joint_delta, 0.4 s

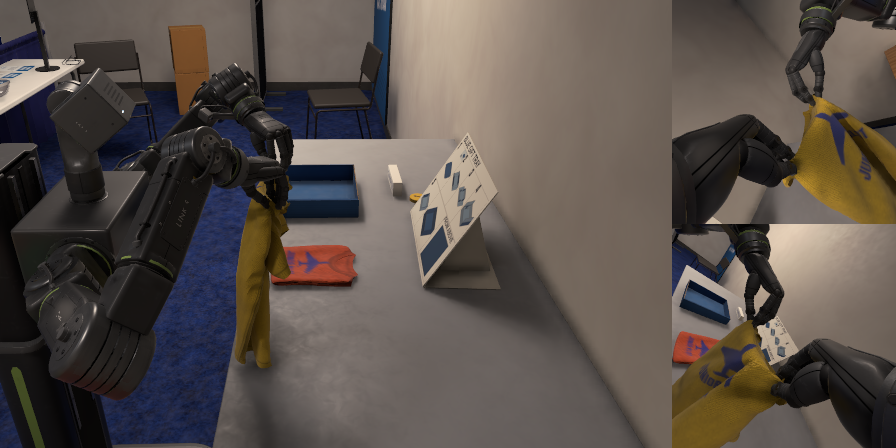R joints 115 60 -65 122 105 -68 26, 400 -109 382, 23 25 -94, 62 70 34, 0, tips 15 35 104, 19 49 107, 4 46 106, -11 38 102, -23 40 91. L joints 130 48 -83 120 102 -57 36, 402 29 383, 22 -27 -94, -61 71 -35, 0, tips 13 -32 104, 19 -43 106, 2 -41 106, -11 -38 102, -23 -40 92. Torso joints 609. Base. Camera 482 -1013 808, 3 89 -46, 100 -3 1

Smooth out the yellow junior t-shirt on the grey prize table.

R462501475503446529501499t503535478i497475487m500488492r500501500l500500500 L466496471500440524517500t505464478i495525486m502512493r500500500l500500500 B500500500
